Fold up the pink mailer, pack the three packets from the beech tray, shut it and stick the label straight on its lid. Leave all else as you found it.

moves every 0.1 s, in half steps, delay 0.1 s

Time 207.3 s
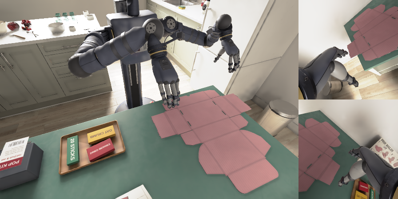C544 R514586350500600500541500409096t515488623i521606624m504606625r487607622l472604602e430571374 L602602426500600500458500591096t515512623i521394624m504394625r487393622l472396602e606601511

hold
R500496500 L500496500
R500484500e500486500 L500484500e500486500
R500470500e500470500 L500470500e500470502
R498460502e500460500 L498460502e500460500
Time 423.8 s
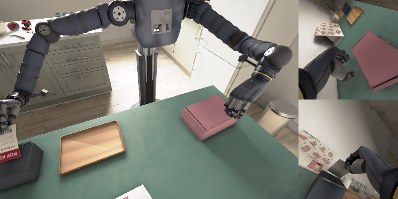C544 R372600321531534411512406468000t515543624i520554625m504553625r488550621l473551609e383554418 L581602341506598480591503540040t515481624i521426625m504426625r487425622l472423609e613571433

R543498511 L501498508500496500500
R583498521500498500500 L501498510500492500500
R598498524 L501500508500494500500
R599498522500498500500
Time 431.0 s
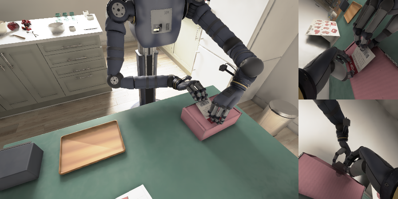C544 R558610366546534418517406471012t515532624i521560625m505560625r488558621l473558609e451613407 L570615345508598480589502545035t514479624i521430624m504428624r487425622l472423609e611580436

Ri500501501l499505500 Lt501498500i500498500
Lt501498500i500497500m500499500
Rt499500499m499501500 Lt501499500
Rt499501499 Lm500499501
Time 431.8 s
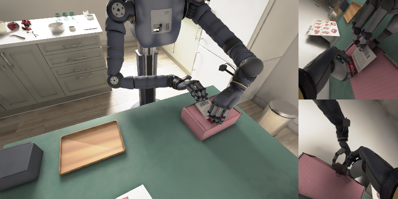C544 R558610366546534418517406471017t515530624i521562626m504562625r488562622l472564609e451613407 L569615345508598480589502545037t514480624i520429625m504426625r487425622l472423609e611580436

R498502504
R496502506
R495500508t498503500
R495500510e494498498
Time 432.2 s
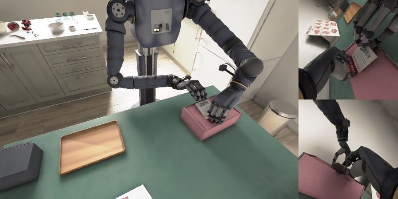C544 R558610367546534418517406471017t515530625i521562626m504562625r488562622l472564609e451613407 L569614345508598480589502545038t514480624i521428625m504426625r487425622l472423609e611580436

R495502508t500501500
R493502510t501499500
R490502519
R483502537
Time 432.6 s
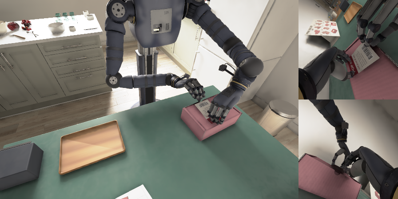C544 R556610370546534418517406471015t514532624i521562626m504562625r488562622l472564609e449613408 L569615345508598480589502545038t514480624i521428625m504426625r487425622l472423609e611580436

R476502546
R484502529
hold
hold
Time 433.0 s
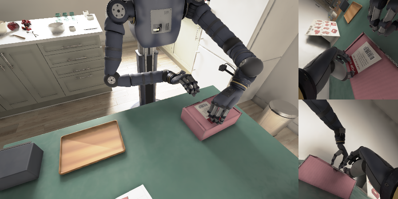C544 R552610378546534418517406471016t515531624i521562626m504562625r488562622l472564609e446615412 L569615345508598480589502545038t514480624i521428625m504426625r487425622l472423609e611580436

hold
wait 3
R502504494
R503504492
R502504494
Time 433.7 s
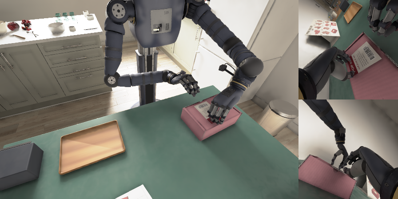C544 R552610378546534418517406471016t515531624i521562626m504562625r488562622l472564609e446615412 L569615345508598480589502545038t514480624i521428625m504426625r487425622l472423609e611580436

hold
hold
R502522494
R505540492502502500500
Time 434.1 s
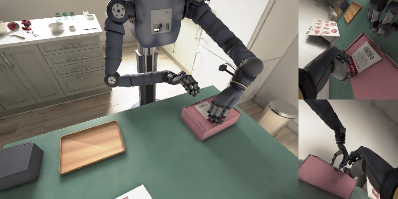C544 R552611377546534418517406471016t515531624i521562626m504562625r488562622l472564609e446615412 L569615345508598480589502545038t514480624i521428625m504426625r487425622l472423609e611580436

R505546492502504500500e513506507
R504548494500504500500e516506505
R507548492500504500500e515506509
R507544492502504500500e515506511
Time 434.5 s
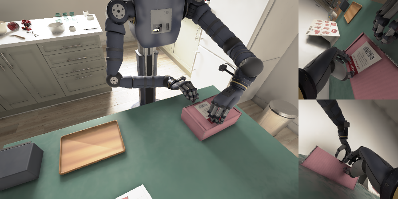C544 R553621377544534417516406470016t515531624i521562626m504562625r488562622l472564609e448616413 L569615345508598480589502545038t514480624i521428625m504426625r487425622l472423609e611580436

R505526488
R507510487 L502522500
R505502488 L495520514
L490518527
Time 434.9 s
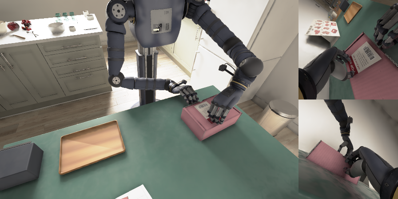C544 R554625375543534416515406469016t515531624i521562626m504562625r488562622l472564609e451617414 L569615345508598480589502545038t513480624i521428625m504426625r487425622l472423609e611580437

Ri500501500 L485516537e520512526
L483516541
L481516541502500500500
L481518543
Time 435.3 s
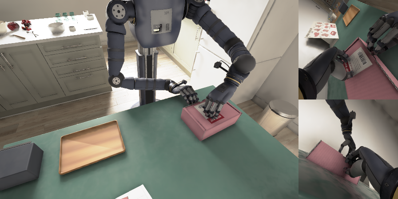C544 R554625375543534416516406469015t515531624i521561625m504562625r488562622l472564609e451617414 L566615352507598479589503545037t512479624i520427625m504426625r487425622l472423609e615582441

R500502496 L481518543
Ri500502500 L483516541
L483516541
L483512537i500499500
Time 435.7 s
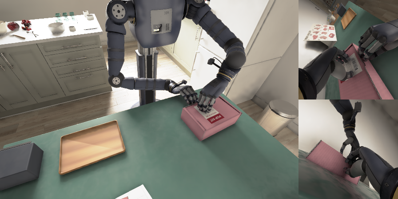C544 R554625375543534416516406469015t515531624i521561625m504562625r488562622l472564609e451617414 L561615361507597479589503545037t511479624i521427625m504426625r487425622l472423609e618584446

L490488521t504502500i500498500m500499500r500499500l500499500
R496500500t500496500i499507501m501505500r500505500l500505500 L504464506t504503500i500497500m500497500r500498500l500498500
R469496514t500487500i499516500m501513500r500510500l500511500 L538454507t501512500i500489500m500488500r500489500l500489500
R438490525i499518500m500512500r500510500l500512500 L569462517t500516500i500484500m500484500r500486500l501488500
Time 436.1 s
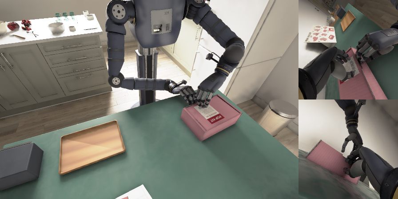C544 R553625375542535416516406469021t515529625i521566625m504565625r488565622l472567609e450617414 L561610365507598480589503545042t515482624i521424625m504424626r487423622l472421609e619583448

R421480506i500508500r500508500e424480494 L580468526r500488500
R416470475i501499500e419466480 L582468527
R415466457e418458477 L582472523l499497499
R415468455e417452481 L581472520l499497499
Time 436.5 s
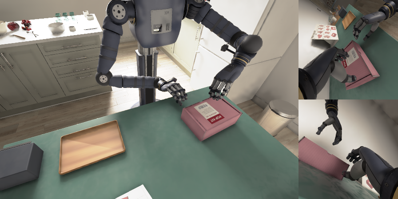C544 R536620373542535416516406469042t514519624i521577625m504575625r488575622l472577609e434613413 L579603370507598480589503545072t515496624i521410625m504410626r487410622l473410609e628578456

R415466457e419448484 L580470522
R421468464e427448488 L577472522
R452480478e458466495 L547484516
hold
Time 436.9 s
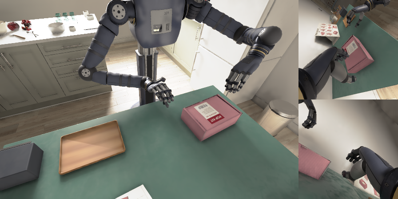C544 R518613365543535416516406469042t514518624i521575625m504575625r488575622l472577609e416601409 L596597375507598480589503545072t515497624i521409625m504409625r487409622l472407608e634574465

L502502498
hold
hold
hold
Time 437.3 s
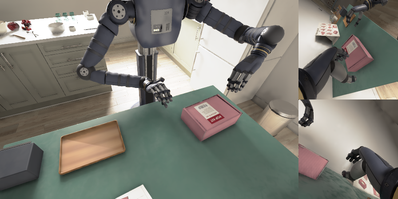C544 R518613364543535416516406469042t514518624i521575625m504575625r488575622l472577609e415600409 L596597375507598480589503545072t515497624i521409625m504409625r487409622l472407608e634573465

R498500502
R498500504
hold
hold
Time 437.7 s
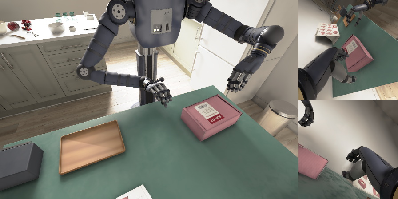C544 R517613365542535416516406469042t514518624i521575625m504575625r488575622l472577609e414600409 L596597375507598480589503545072t515497624i521409625m504409625r487409622l472407608e634573465

hold
hold
hold
hold
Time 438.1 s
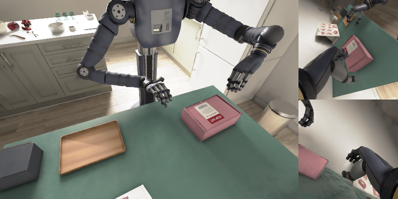C544 R517613365542535416516406469042t514518624i521575625m504575625r488575622l472577609e414600409 L596597375507598480589503545072t515497624i521409625m504409625r487409622l472407608e634573465

hold
hold
hold
hold
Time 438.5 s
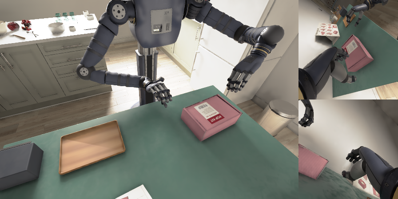C544 R517613365542535416516406469042t514518624i521575625m504575625r488575622l472577609e414600409 L596597375507598480589503545072t515497624i521409625m504409625r487409622l472407608e634573465

done
